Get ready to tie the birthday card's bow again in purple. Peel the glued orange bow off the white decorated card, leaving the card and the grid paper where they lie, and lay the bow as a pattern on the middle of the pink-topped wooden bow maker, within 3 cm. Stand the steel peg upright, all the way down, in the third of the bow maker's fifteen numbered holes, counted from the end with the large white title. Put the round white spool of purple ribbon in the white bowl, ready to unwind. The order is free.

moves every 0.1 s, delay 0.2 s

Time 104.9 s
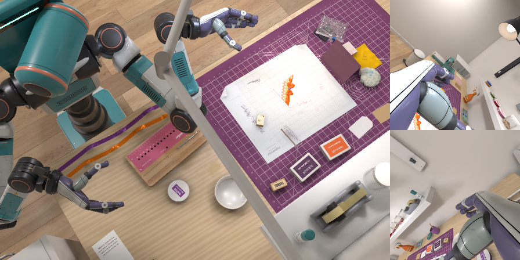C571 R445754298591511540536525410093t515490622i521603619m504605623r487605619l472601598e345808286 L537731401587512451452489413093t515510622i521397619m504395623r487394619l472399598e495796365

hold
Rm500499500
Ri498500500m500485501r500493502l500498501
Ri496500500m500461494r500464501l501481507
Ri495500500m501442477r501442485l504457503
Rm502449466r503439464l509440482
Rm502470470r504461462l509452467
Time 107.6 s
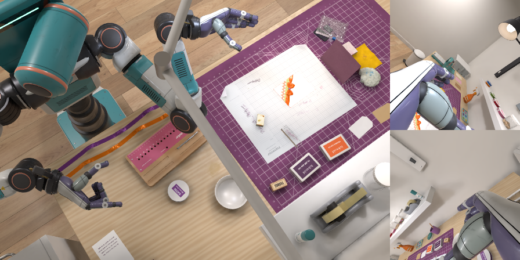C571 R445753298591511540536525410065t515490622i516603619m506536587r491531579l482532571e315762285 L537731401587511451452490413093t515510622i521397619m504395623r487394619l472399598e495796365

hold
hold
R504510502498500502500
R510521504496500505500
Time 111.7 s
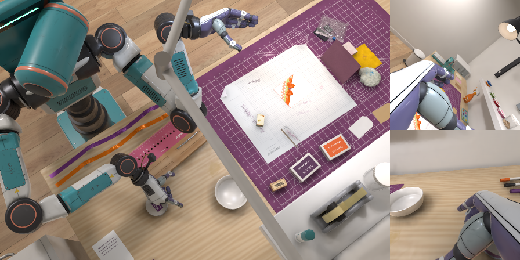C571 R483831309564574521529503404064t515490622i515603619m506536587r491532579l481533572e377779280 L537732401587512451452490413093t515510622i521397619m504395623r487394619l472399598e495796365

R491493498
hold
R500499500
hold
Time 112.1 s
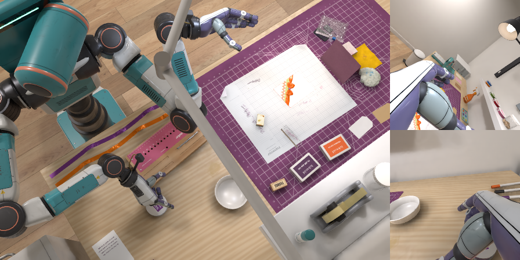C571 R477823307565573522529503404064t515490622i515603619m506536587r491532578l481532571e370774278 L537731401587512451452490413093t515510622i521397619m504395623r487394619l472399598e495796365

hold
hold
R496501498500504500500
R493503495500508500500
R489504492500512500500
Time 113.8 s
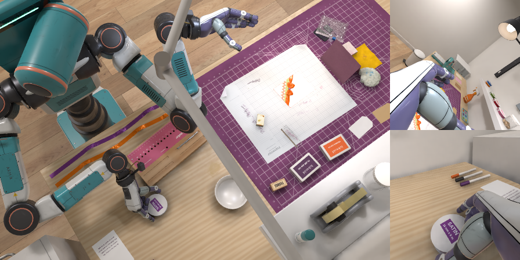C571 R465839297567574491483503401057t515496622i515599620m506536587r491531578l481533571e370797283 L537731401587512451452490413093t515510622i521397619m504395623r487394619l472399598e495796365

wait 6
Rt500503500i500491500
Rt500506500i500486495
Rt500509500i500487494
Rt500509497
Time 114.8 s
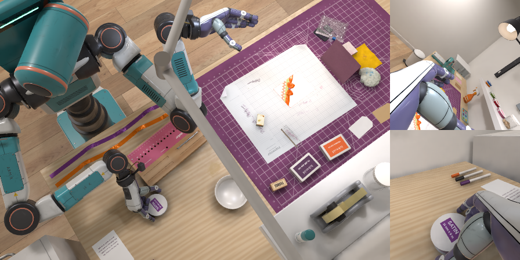C571 R466839297567574491483503401055t515496622i515595620m506536587r491531578l482532570e370798283 L537732401587512451452490413093t515510622i521397619m504395623r487394619l472399598e495796365

Rt500508496i500499501
Rt500504501i500493502m500499499r500500498l501500499
Rt500505503i501486502m500498496r500499496l501499496
Rt500507503i502483500l502499496
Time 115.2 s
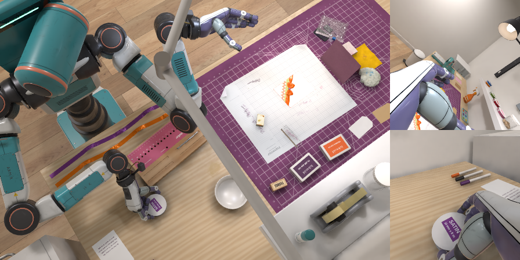C571 R466839297567574491483503401045t515503620i515590616m506536587r491531578l482532570e370798283 L537732401587512451452490413093t515510622i521397619m504395623r487394619l472399598e495796365

Rt500512501i501488499m500498496r500499496l502499496
Rt500518500i501489495m501498496r500499496l502500496
Rm501498496r500499496l501499496
Rt500516500m500499496r500499496l501499496
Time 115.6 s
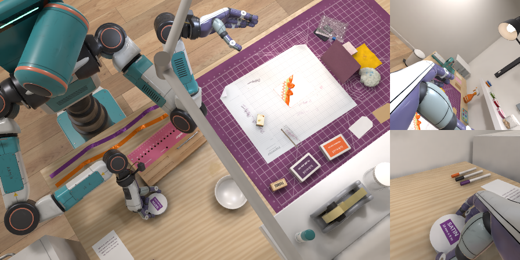C571 R466839297567574491483503401045t515500622i515585616m506534582r492530574l483531565e370797283 L537732401587512451452490413093t515510622i521397619m504395623r487394619l472399598e495796365

Rm500499496r500499496l500499496
Rm500499496r500499496
Rm500499496r500499496l500500498e505487496
Rm500499496r500499496l501501498e509475494
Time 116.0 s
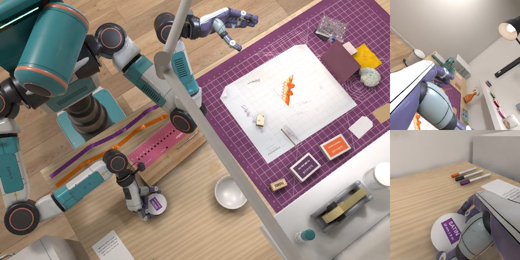C571 R466839297567574491483503401043t515501622i515586613m507532577r492529570l483530560e370797283 L537732401587512451452490413093t515510622i521397619m504395623r487394619l472398598e495796365

Re511472495
Rt500515500m500500497r500500497l500501499e511473496
Re508481498
hold
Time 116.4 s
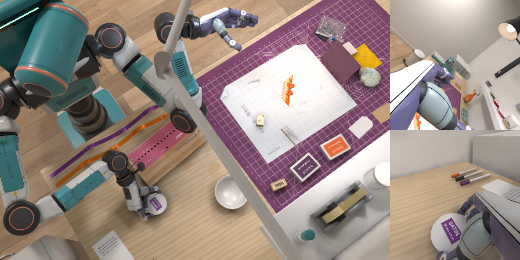C571 R466839297567574491483503401043t515501622i515585613m507531573r492528566l484531557e373789281 L537732401587512451452490413093t515510622i521397619m504395623r487394619l472399598e496796365

Rm500501498r500501497
hold
hold
R500497501
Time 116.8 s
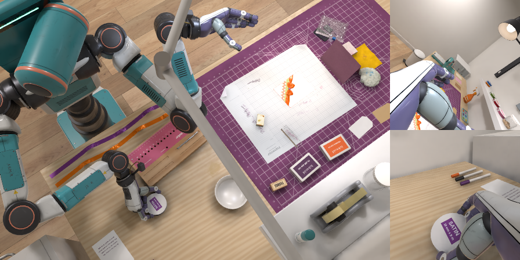C571 R466839297567574491483503401043t515501622i515585613m507532571r492529565l483531557e375784280 L537732401587512451452490413093t515510622i521397619m504395623r487394619l472399598e496796365

R501488501500497501500e496498499
R503476500499494503500e492497497
R508464500499491505500e492495497
R515459501499488506500e498485497
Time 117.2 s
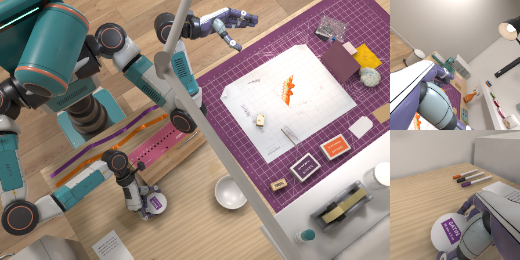C571 R466836297566575493486502401043t515501622i515585613m507532570r492529564l483531557e374784280 L537732401587512451452490413093t515510622i521397619m504395623r487394619l472399598e495796365

R529468504498486506500e514480501
R543483505498486506500e527483506
R551493506498486506500e535488511
R552497507499487506500e537491514
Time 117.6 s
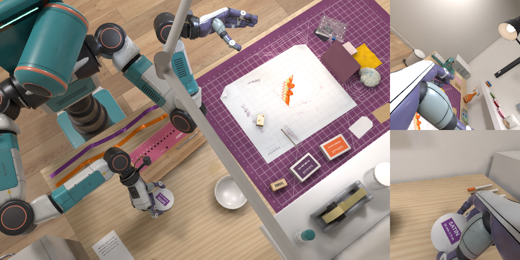C571 R476822299559580503505500400043t515501622i515585613m507532570r492529564l483531557e375778280 L537731401587512451452490413093t515510622i521397619m504395623r487394619l472399598e495796365

R552498507499488506500e537493517
R552499507498488506500e537494520
R552499507498487506500e539495524
R552499507498487505500e539496527
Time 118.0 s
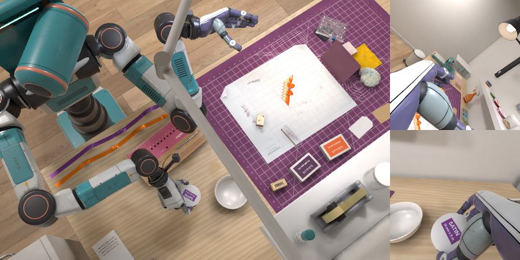C571 R501821302548587513527500404043t515501622i515585613m507532570r492529564l483531557e396773288 L537731401587512451452490413093t515510622i521397619m504395623r487394619l472398598e496796365

R551498507499488505500e539497531
R548500507499489505500e539500535
R539504505499491504500e532503533
R527509504499494502500
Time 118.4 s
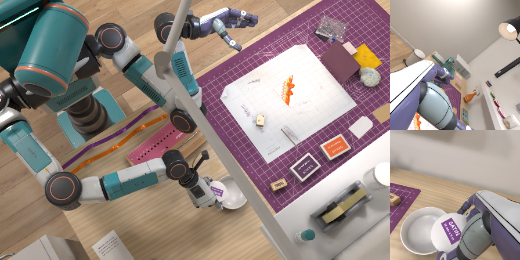C571 R521820304538590519542501409043t515501622i515585613m507532570r492529564l483531557e409772297 L537732401587512451452490413093t515510622i521397619m504395623r487394619l472399598e495796365

R516514502499497501500
R508517501499499500500t501514500
R504519500
R502519500
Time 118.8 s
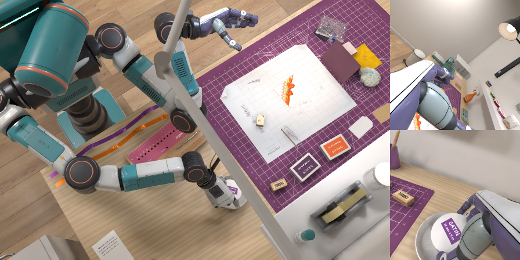C571 R532826306533592521550502413043t515501622i515585613m507532570r492529564l483531557e421776310 L537732401587512451452489413093t515510622i521397619m504395623r487394619l472399598e496796365

R501517500e501516505
R501515500
R501509500
hold
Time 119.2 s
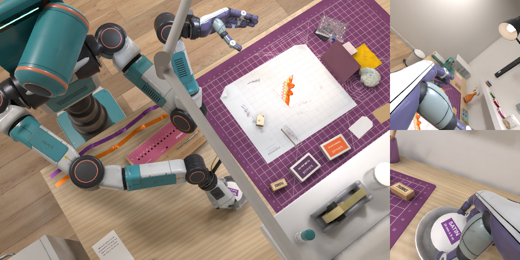C571 R533833306533592521550502413043t515501622i515585613m507532570r492529564l483531557e421780312 L537732401587512451452490413093t515510622i521397619m504395623r487394619l472399598e496796365

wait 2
R499500500
Rt503510500i501491499
Rt500503500i500497500r500500499
Rt500500501i500500501r500500499l501500500
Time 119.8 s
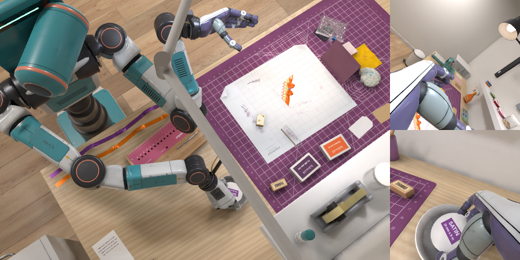C571 R533835306534592521550501413043t515501622i515585613m507532570r492529564l483531557e422782313 L537732401587512451452490413093t515510622i521397619m504395623r487394619l472399598e495796365

Rt501499501i500501502r499500500l499500500
Ri500501502r499500500l499500500
Rt501499500i500501502r500500499l500500501
Rt500497500i500503505r501500500l501500500
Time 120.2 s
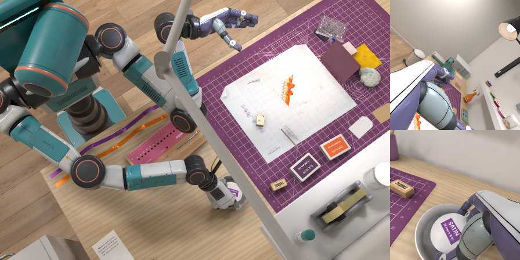C571 R533835306534592521550501413046t516498622i515587614m507532570r492529564l483531556e422782313 L537732401587512451452490413093t515510622i521397619m504395623r487394619l472399598e495796365

Rt498496500i501507506m500501505r500500503l501500504
Rt498498500m500502509l501499506
Rm500502509r499501509l500500506
R500499500t499498499i500507499m500503509l500501509
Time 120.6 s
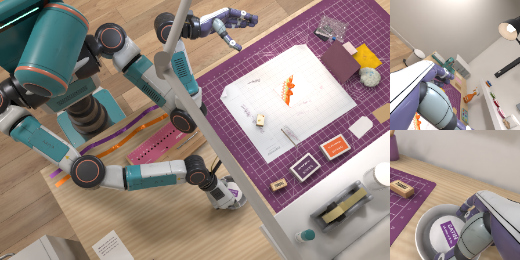C571 R533835306534592521550501413048t516498623i515589621m507533572r492529566l483531558e422782313 L537731401587512451452490413093t515510622i521397619m504395623r487394619l472399598e495796365

R500491500i500508498m500502507r500501504
R500482500i500508498m499501506r500501503
R499474500t500497499i500506498m499501504r500501503
R500470500t500500499i500501500l500501502
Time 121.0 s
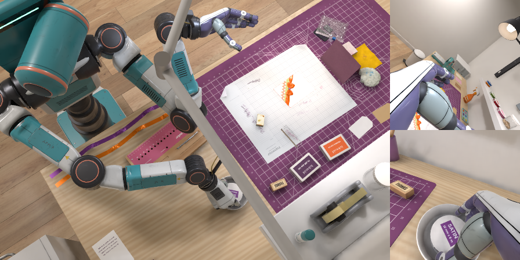C571 R533833306534592521550502413050t515499622i516592622m507536582r492530574l482531566e422781313 L537732401587512451452490413093t515510622i521397619m504395623r487394619l472399598e495796365

R500474500t501502500i500498500r500501502l500501502
R500482501t501503501i500497501l500501502
R499491500t500502501
hold
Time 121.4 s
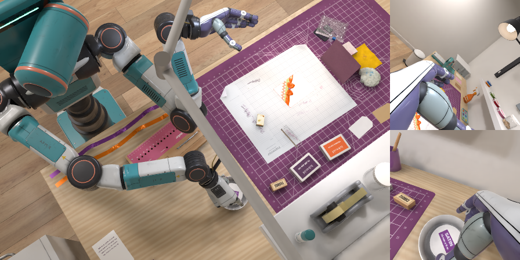C571 R533822306534592521550501413054t515498621i516597621m506536586r492531577l482532569e421776311 L537731401587512451452490413093t515510622i521397619m504395623r487394619l472399598e495796365

R500499500l500500501
hold
Rl500500501
Li499500500m500505501r500501500
Li497500500m500526499r500518503l500506503
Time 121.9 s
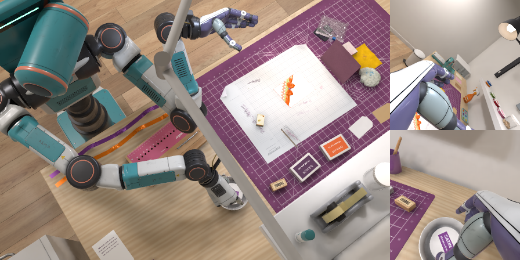C571 R533820306534592521550501413051t515500622i516595621m506536586r492531578l482532570e421775311 L537732401587512451452490413093t515510622i521397619m504395623r487394619l472399598e495796365

Li496500500m501553484r501548496l501526507
Li495500500m502558468r502562476l507555495
Lm502541466r503552462l509559475
Lr503528463l508541467
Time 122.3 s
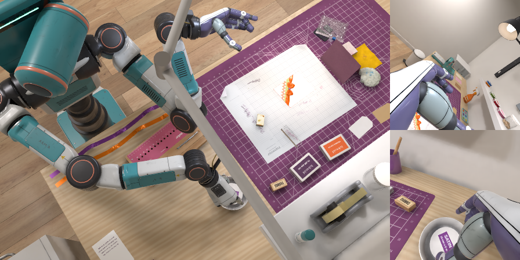C571 R533820306534592521550501413051t515500622i516595621m506536586r492531578l482532570e421775311 L537732401587512451452490413079t515510622i518397619m505435617r488427621l472415605e495796365

Lr501509483l503515477
Lm500502497r501502495l503504489
Lr500501497l501501496
L501499499501500500500m500500499r501501495l501501497
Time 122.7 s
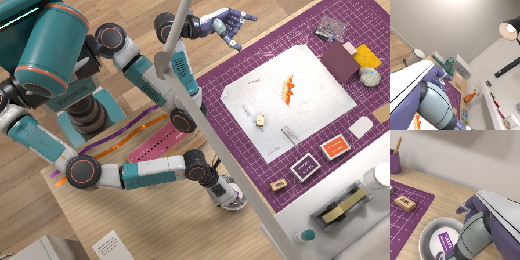C571 R533820306534592521550501413051t515500622i516595621m506536586r492531578l482532570e421775311 L537732401587512451452489413065t515510622i515397619m506463588r491467583l480466574e495796365

L504497496504501499500
L508494492507503499500e504503507
L513493487511505499500e507505511
L518493483515507498500e507507514
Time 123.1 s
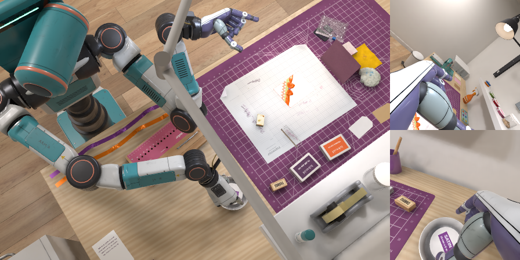C571 R533820306534592521550501413051t515500622i516595621m506536586r492531578l482532570e421775311 L538731400586513451451494413065t515510622i515397619m506464587r492468579l481467571e496797366

L522493477519509498500e509509518
L525495472521511498500e510509522
L529499467523513498500e510511525
L532505463525514499500e510511528
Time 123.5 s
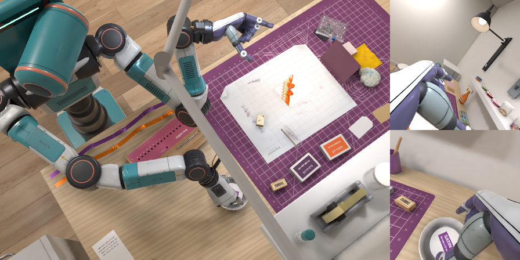C571 R533820306534592521550501413051t515500622i516595621m506536586r492531578l482532570e421775311 L546728390580524446442516420065t515510622i515397619m506464587r492468578l481467571e499799372

L534513461527516500500e510511532
L535522460527519501500e510511535
L536531461527521503500e510509538
L535541464526521505500e510507540
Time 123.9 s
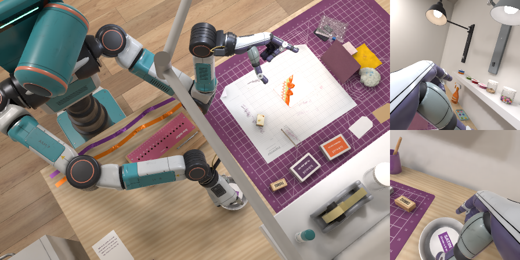C571 R533820306534592521550501413051t515500622i516595621m506536586r492531578l482532570e421775311 L560733373568546443426543447065t515510622i515397619m506464587r492468578l481467571e504804384

L533549469523522507500e509505542
L530556477521522510500e507502543
L527560486518522512500e506499544
L524562496515521513500e505496545
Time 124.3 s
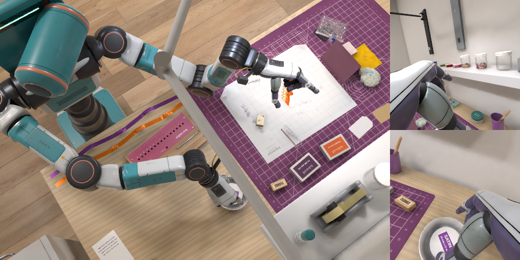C571 R533820306534592521550501413051t515500622i516595621m506536586r492531578l482532570e421775311 L576757357540576448411546497065t515510622i515397619m506464587r492468578l481467571e509807406

L521561505511519514500e503494544
L517557514508516515500e502490542
L514551521505513515500e501487540
L514544527501510514500e500485538
